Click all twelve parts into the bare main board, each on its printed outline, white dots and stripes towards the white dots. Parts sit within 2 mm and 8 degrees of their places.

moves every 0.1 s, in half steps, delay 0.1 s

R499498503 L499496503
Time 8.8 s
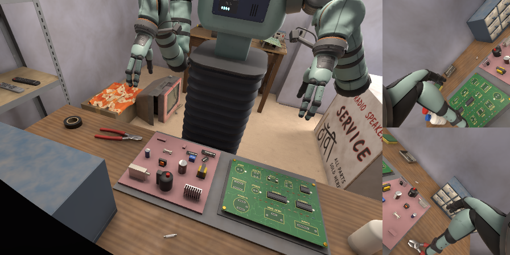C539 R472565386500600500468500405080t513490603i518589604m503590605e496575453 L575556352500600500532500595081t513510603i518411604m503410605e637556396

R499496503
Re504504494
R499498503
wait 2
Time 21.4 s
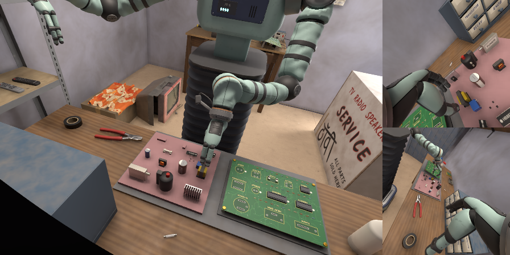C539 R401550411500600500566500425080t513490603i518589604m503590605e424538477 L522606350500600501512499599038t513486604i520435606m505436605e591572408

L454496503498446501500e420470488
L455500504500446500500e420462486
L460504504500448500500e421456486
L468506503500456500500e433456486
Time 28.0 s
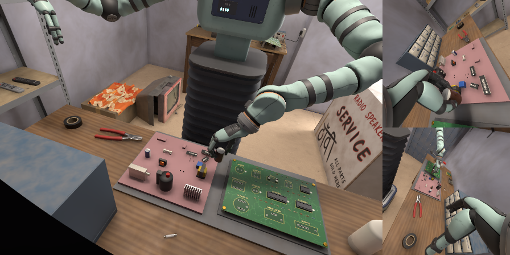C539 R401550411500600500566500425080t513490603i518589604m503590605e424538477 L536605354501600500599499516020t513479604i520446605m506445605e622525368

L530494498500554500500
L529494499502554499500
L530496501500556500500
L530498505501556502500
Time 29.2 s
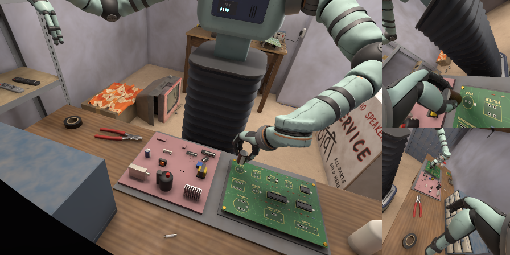C539 R401550411500600500566500425080t513490603i518589604m503590605e424538477 L554607354500600500551500414020t513478604i520446605m506445605e616533370

L508522503497512499500
L505518502
L503512501
L503506501500500500500
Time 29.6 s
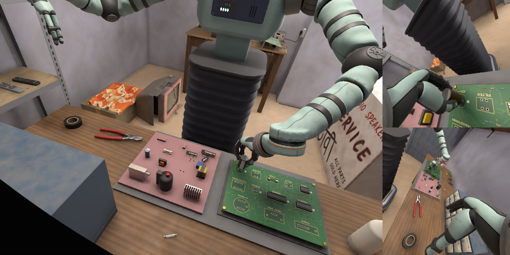C539 R401550411500600500566500425080t513490603i518589604m503590605e424538477 L555612354500600500544500410020t513478604i520446605m506445605e614535370

hold
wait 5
L501498502
hold
L501502502
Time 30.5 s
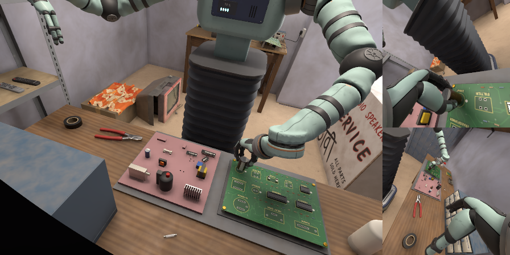C539 R401550411500600500566500425080t513490603i518589604m503590605e424538477 L555613354500600500544500410020t513478604i520446605m506445605e614536371

L501506502
L501508502
L501506502
L501502502501502502500
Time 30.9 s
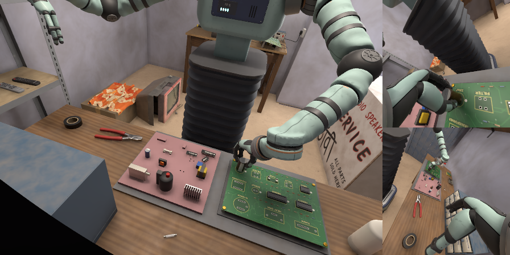C539 R401550411500600500566500425080t513490603i518589604m503590605e424538477 L555615355500600500544500410020t513478604i520446605m506445605e613537371

L503500501
L503498501500500500500
L501498502
hold
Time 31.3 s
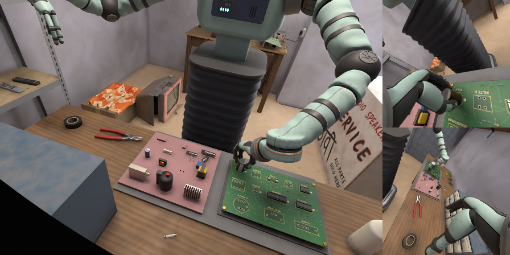C539 R401550411500600500566500425080t513490603i518589604m503590605e424538477 L555616354500600500544500410020t513478604i520446605m506445605e612537371

hold
L503502501t501483495i499509498m499508497e495498498
L503508501t503473490i498514496m499513495e491500500
L501514502t503468486i497517494m499515493
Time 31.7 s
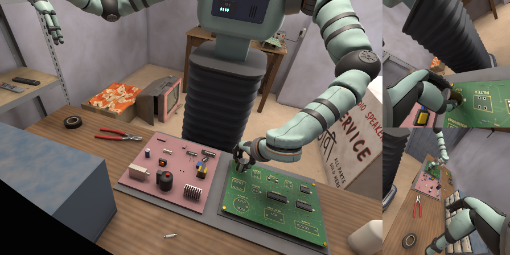C539 R401550411500600500566500425080t513490603i518589604m503590605e424538477 L555616354500600500544500410020t514478604i521446605m505445605e612537371

L503520501t503468486i497517494
L504524503t503468486m499515494
L504526503
L503526501
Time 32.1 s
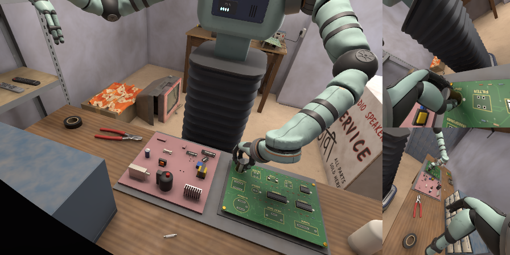C539 R401550412500600500566500425080t513490603i518589604m503590605e425538477 L554617355500600500544500410018t514478604i521447605m505447604e611537371

hold
L504512503
L504504503
L501496502
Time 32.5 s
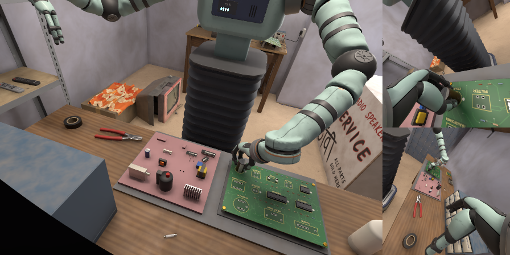C539 R401550412500600500566500425080t513490603i518589604m503590605e425538477 L555617354500600500544500410018t514477604i522447605m504447605e611538371

L502488504
L502486504
L501486502
Li496518493m501515492
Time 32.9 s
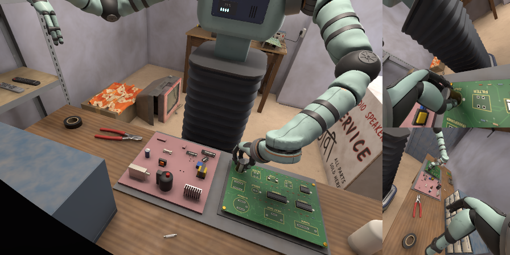C539 R401550411500600500566500425080t513490603i518589604m503590605e424538477 L555616354500600500544500410018t514477604i522446606m504447606e612537371

hold
L502488504
hold
Lt501475491i496513495m499512494
L502492504t500491498i498504499m500504498
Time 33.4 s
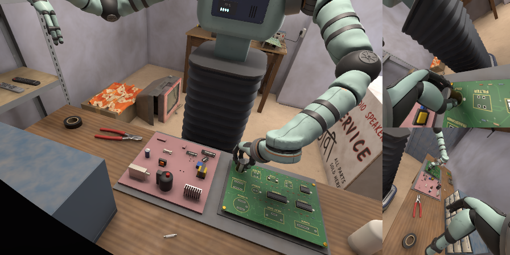C539 R401550411500600500566500425080t513490603i518589604m503590605e424538477 L555616354500600500544500410018t514477604i523446606m505446606e612537371

L502496504t500501500i500499500m500499500
Lt500501500
Lt500501500i500498500m500498500
L503494501t500501500i500498500m500497500
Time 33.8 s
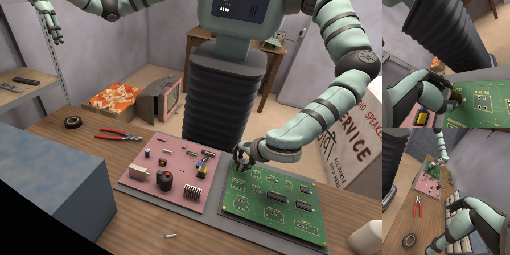C539 R401550411500600500566500425080t513490603i518589604m503590605e424538477 L554616355500600500544500410023t514481605i523445606m505445606e612537371

L503490501t500504500i500494500m500494500
L503482501t499505499i499493499m500494499
L501474502500498500500t499503500i498495500
L495472503500492500500t499500500i498498500m500498500
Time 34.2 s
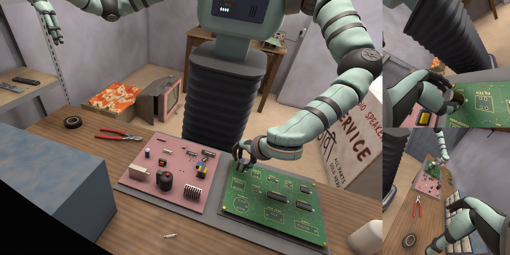C539 R401550411500600500566500425080t513490603i518589604m503590605e424538477 L554613355500600500544500410034t514485604i522438605m505439605e613535370

L486476503500484500500
L469484504500472500500
L454492507500460500500e496496497
L444496508501452502500
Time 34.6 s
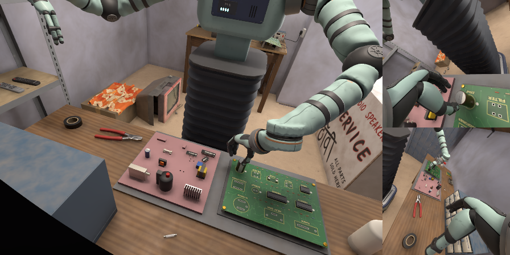C539 R401550411500600500566500425080t513490603i518589604m503590605e424538477 L547610355501600500562500421034t513484605i520437606m505438605e614533370

L437496509499448503500
L434496511498446501500
L432498512500444500500
L431498510501444502500
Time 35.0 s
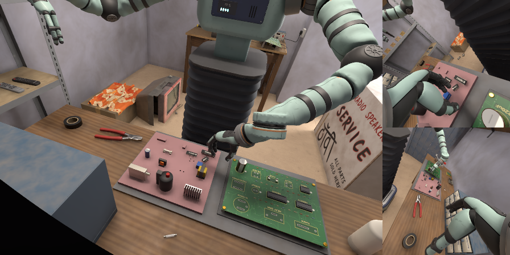C539 R401550411500600500566500425080t513490603i518589604m503590605e424538477 L533610357501600500588499452034t513484605i520437606m505438605e611533369

L431498510498444501500e461478488
L429498511498444501500e447464484
L431496510498444501500
L432496512498446501500
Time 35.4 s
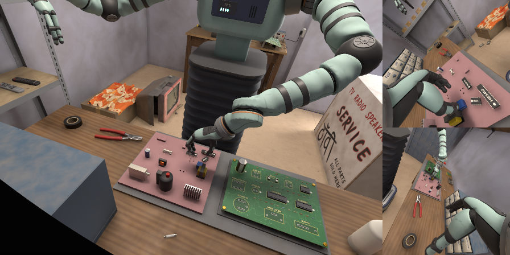C539 R401550411500600500566500425080t513490603i518589604m503590605e424538477 L519610358501600500599499488033t513484605i520437606m505438605e604529367

L433496513501448502500
L430496512501446502500
L431496510498442501500
L432496507496442502500
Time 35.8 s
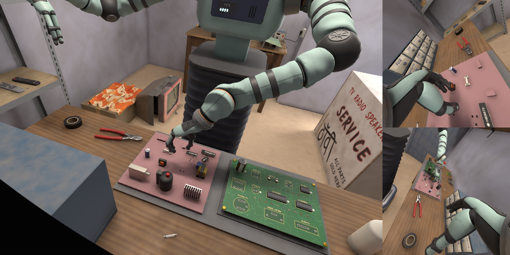C539 R401550411500600500566500425080t513490603i518589604m503590605e424538477 L501609361501600501595499532033t513484605i520437606m505438605e589531370

L432496507496442502500
L433498509498444501500
L435500508500446500500
L444500508498450501500
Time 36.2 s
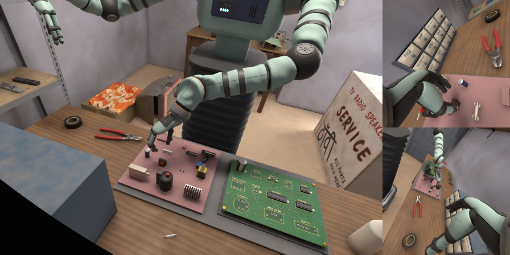C539 R401550411500600500566500425080t513490603i518589604m503590605e424538477 L486609362500600501574499568033t513484605i520437606m505438605e574540380

L457502508498456501500e425500551
L474506506500470500500e438490537
L486508503499482498500e457492530
L495508503
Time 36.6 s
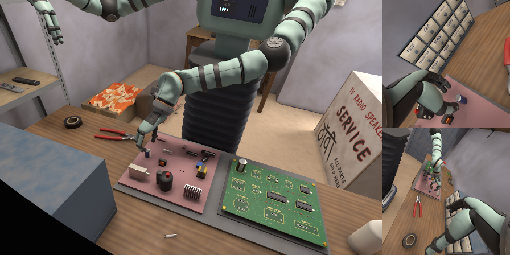C539 R401550411500600500566500425080t513490603i518589604m503590605e424538477 L478611363500600501556499583033t513484605i520437606m505438605e561539388

L501506502498498501500
L503504501
hold
L504498503
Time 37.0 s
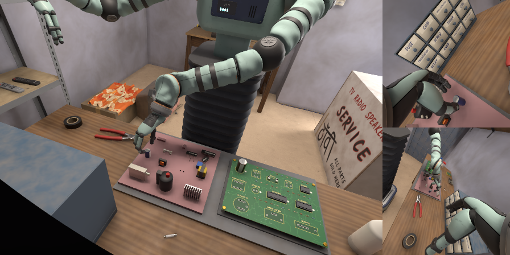C539 R401550411500600500566500425080t513490603i518589604m503590605e424538477 L478613363500600500555500584033t513484605i520437606m505438605e560540389

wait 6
L504498503t500497500i500502500m500502500
L504500503t500492499i499505499m500504499
L504506503t500497500i500502500m500502500
L505512502t500501500
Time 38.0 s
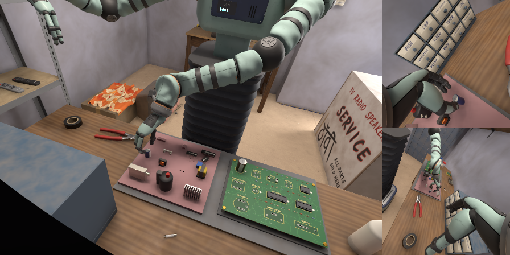C539 R401550411500600500566500425080t513490603i518589604m503590605e424538477 L478613364500600500555500584026t513479604i520441605m505440605e560540390

L505516502m500499500
L504520503
L504518503
L503514501500498500500
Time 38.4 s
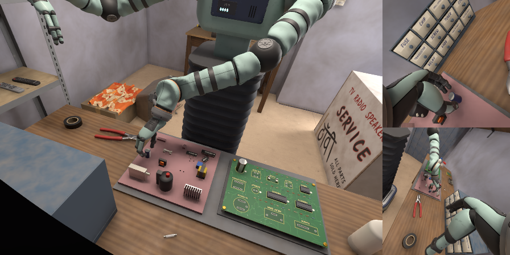C539 R401550411500600500566500425080t513490603i518589604m503590605e424538477 L478618364500600500555500584029t513481604i520440606m505440605e558542393

L503508501
L503502501500500500500
L503498501
hold
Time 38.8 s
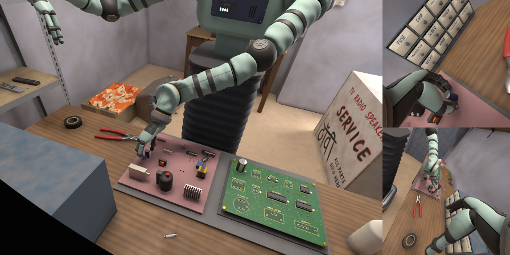C539 R401550411500600500566500425080t513490603i518589604m503590605e424538477 L478620364500600500554500584029t513482604i520440606m505440605e557543395

hold
Lt500495500i500506500m500505500
hold
Lt500495500i500506500m500505500
Lt500496500i500506500m500505500
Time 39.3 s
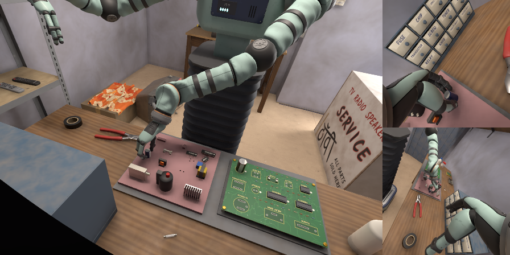C539 R401550411500600500566500425080t513490603i518589604m503590605e424538477 L478620364500600500554500584019t513477604i520446606m505444605e557543395

Lt500496500i500506500m500505500
Lt500496500i500506500m500505500
Lt500501500i499502499m500505500
Lt500499500i499503499m501500500
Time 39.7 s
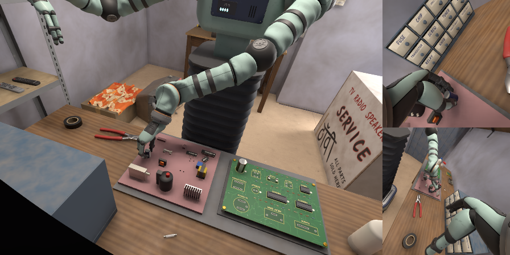C539 R401550411500600500566500425080t513490603i518589604m503590605e424538477 L478620364500600500554500584013t513476605i521450606m505449606e557543395

Lt500493498i499505499m500501499
Lt501487496i499506498m500503498
Lt501486496i499507498m500505498
L504492503
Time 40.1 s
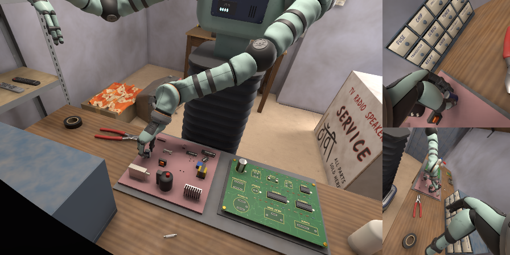C539 R401550411500600500566500425080t513490603i518589604m503590605e424538477 L478620364500600500554500584011t512474604i520451606m505449605e557543395

L504480503i498508498
L504466500i498508497m499506497
L513458498500504500500t502488496
L522452496500512500500e538478450
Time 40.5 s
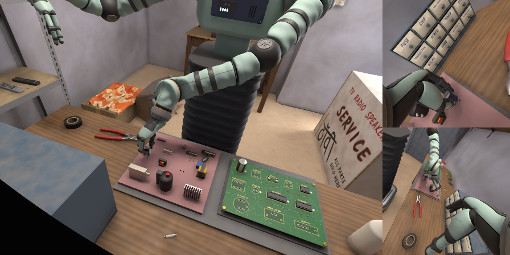C539 R401550411500600500566500425080t513490603i518589604m503590605e424538477 L478616364500600500555500584011t512474604i520451606m505450605e559542392

L539454489500522500500t503486496e556474438
L564462480500534500500e580472431
L585474473503544501500i498508497
L599486471502552499500
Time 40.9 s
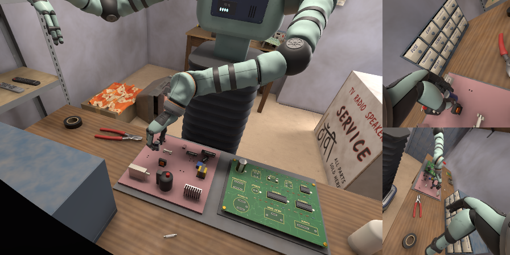C539 R401550411500600500566500425080t513490603i518589604m503590605e424538477 L491607359500600500573500568010t513473604i520451606m505450605e578535375

L606494467502556499500
L610498465502556499500e589442458
L599498471502550499500e564434466
L578498477502538499500e533436477
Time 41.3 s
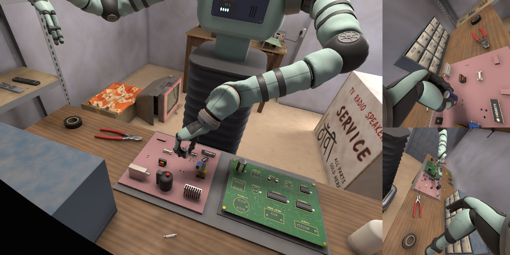C539 R401550411500600500566500425080t513490603i518589604m503590605e424538477 L513606352500600500594500534010t513473604i520451606m505450605e598524366

L562498480503532501500
L558496482502530499500e505444488
L566496476499530498500e547498499
L576496473500536500500e587550513
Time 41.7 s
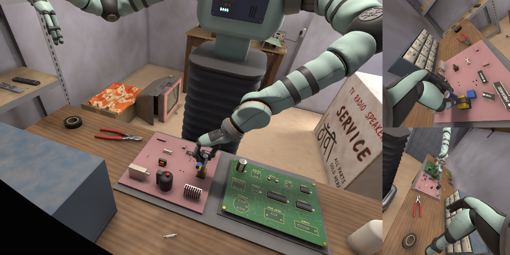C539 R401550411500600500566500425080t513490603i518589604m503590605e424538477 L526606348501600500599499511010t513473604i520451606m505450605e604516364

L589498473501544502500e594568522
L601500470501550502500e576556527
L605502468501554502500
L597508470500554500500
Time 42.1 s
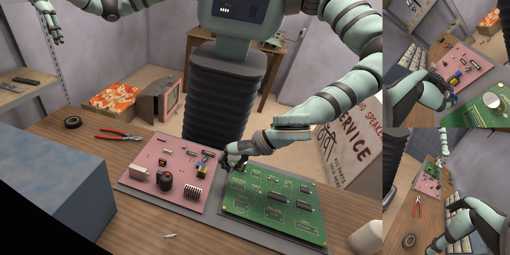C539 R402550411500600500566500425080t513490603i518589604m503590605e424538477 L547607341500600501597500475010t513473604i520451606m505450605e621528369

L585516473500550500500
L568522480500538500500
L547526486499526498500
L526524494499516498500
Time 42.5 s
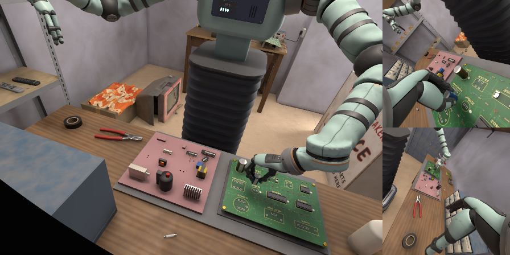C539 R401550411500600500566500425080t513490603i518589604m503590605e424538477 L562612336499600500585501448010t513473604i520451606m505450605e621534371

L512518501
L505510502
L501504502
Le493510504
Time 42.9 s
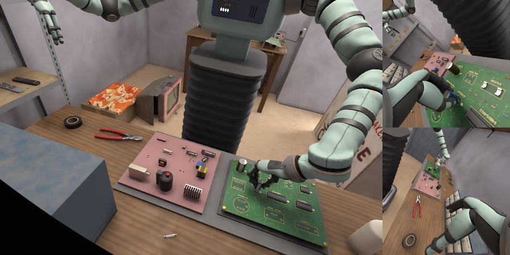C539 R401550411500600500566500425080t513490603i518589604m503590605e424538477 L564615336500600501584501446010t513473604i520451606m505450605e619536371

hold
L503498501
hold
hold
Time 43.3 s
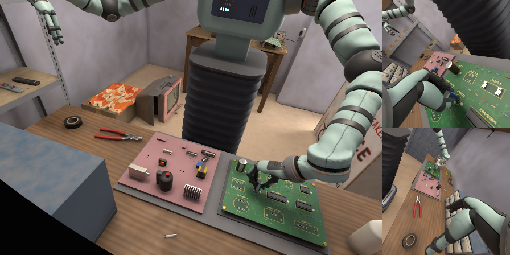C539 R401550411500600500566500425080t513490603i518589604m503590605e425538477 L564615336500600501584500446010t513473604i520451606m505450605e619537372

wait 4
L501498502
L501500502500496500500
L500502500500494500500
L500504500498494501500
L501506502498496501500
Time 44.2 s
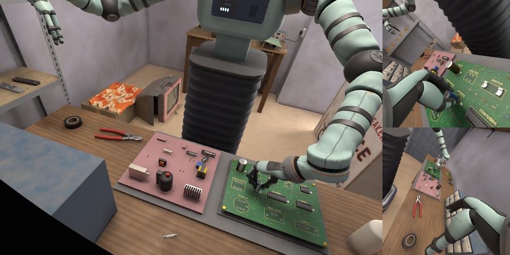C539 R401550411500600500566500425080t513490603i518589604m503590605e425538477 L563616335500600500585500448010t513473604i520451606m505450605e619537372

L504506503500498500500
hold
L501502502
hold
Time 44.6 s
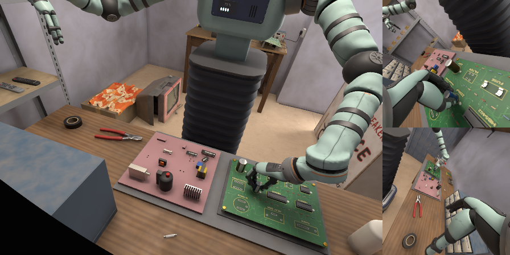C539 R401550411500600500566500425080t513490603i518589604m503590605e425538477 L563617335500600500586500449010t513473604i520451606m505450604e618538373

hold
hold
L503496501
L503494501
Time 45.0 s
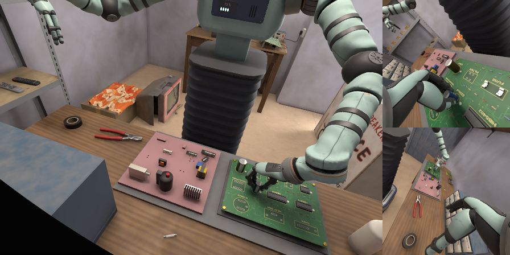C539 R401550411500600500566500425080t513490603i518589604m503590605e425538477 L563617335500600500586500449010t513473604i520451606m505450604e618538373

L501494502499498498500
L501496502501496497500
L501498502
L501500502
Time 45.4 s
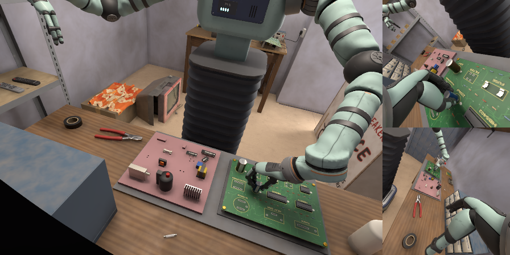C539 R401550411500600500566500425080t513490603i518589604m503590605e424538477 L563617335501600501587499451010t513474604i520451606m505450604e618537372

L501502502m500505499
L503504501
hold
hold
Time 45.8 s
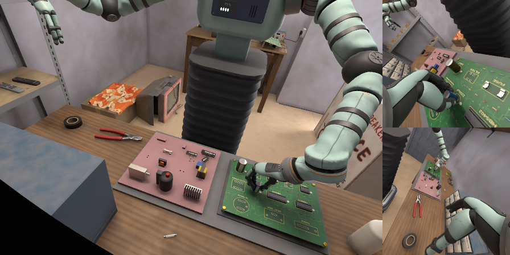C539 R401550411500600500566500425080t513490603i518589604m503590605e425538477 L563617335501600501587499451010t513474604i520451606m505450605e618538372

L503498501
L504496503
L504496503
hold
